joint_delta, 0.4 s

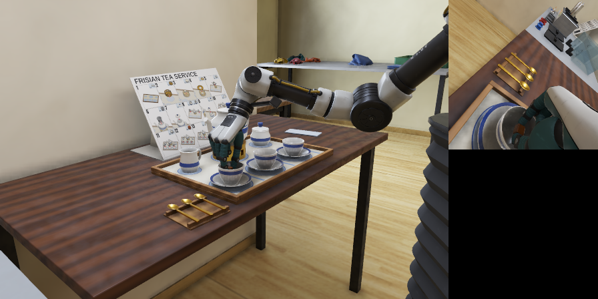R joints 32 27 78 55 -86 -52, 546 -341 60, 0 0 -100, 64 77 0, 5, tips 15 34 125, 15 62 126, 7 45 63, -10 42 56, -22 41 51. Torso joints 330. Base. Camera 518 592 396, 4 -95 -30, -100 -4 -2

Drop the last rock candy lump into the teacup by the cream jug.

R500500500500500500507t500494500i500503500m500500502r500498502l500499502 B500500500
